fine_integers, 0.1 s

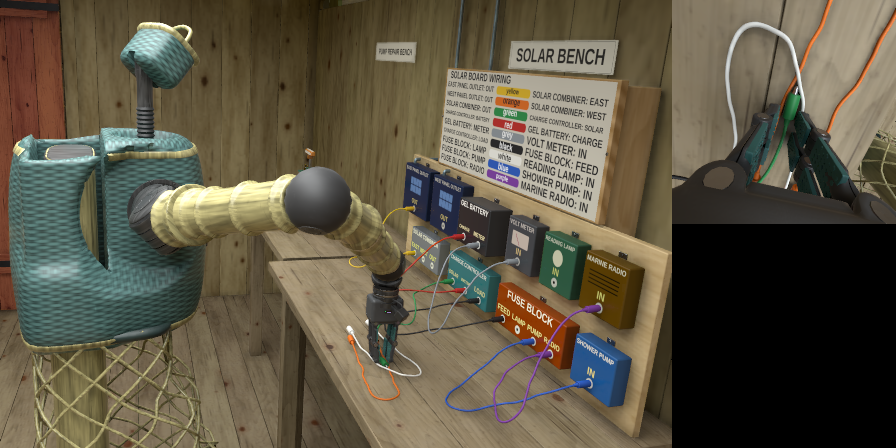R 570 -385 23, 0 -2 -100, -99 13 0, 23. Base. Camera -95 -1675 726, 36 90 -26, 93 -36 5
56972,-38506,2262,20569,-23523,201,2271,0,0,0

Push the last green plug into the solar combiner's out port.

56906,-38454,2218,20568,-23523,196,0,10,0,2
